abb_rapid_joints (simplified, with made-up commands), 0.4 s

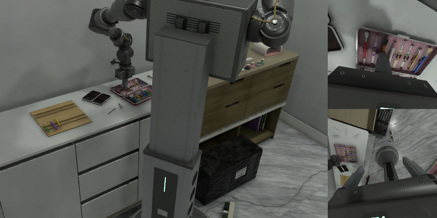R joints 140 -10 -132 102 -31 38 -156, 454 12 1273, 0 0 -100, 0 -100 0, 110. L joints 41 55 -80 67 -51 -13 -15, 408 513 795, 0 0 -100, 94 -35 0, 0. Torso joints 925. Base. Camera -1187 -377 1828, 78 31 -54, 41 -91 6
T_ROB_R: MoveAbsJ [139.6,-9.6,-131.6,102.2,-30.8,38.5,-156.0], v10, fine, tool0;
T_ROB_R: g_MoveTo 110.0;
T_ROB_L: MoveAbsJ [40.7,54.6,-79.6,67.4,-50.5,-12.6,-15.1], v10, fine, tool0;
T_ROB_L: g_MoveTo 0.0;
Set_torso [925.0];
Set_base [0.0,0.0,0.0];

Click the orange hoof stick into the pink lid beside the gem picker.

T_ROB_R: MoveAbsJ [140.0,-9.2,-131.3,102.9,-30.8,38.3,-155.7], v20, fine, tool0;
T_ROB_L: MoveAbsJ [38.1,60.2,-76.7,77.2,-51.7,-15.6,-4.3], v100, fine, tool0;
T_ROB_L: g_MoveTo 0.3;
Set_base [0.1,0.1,0.0];
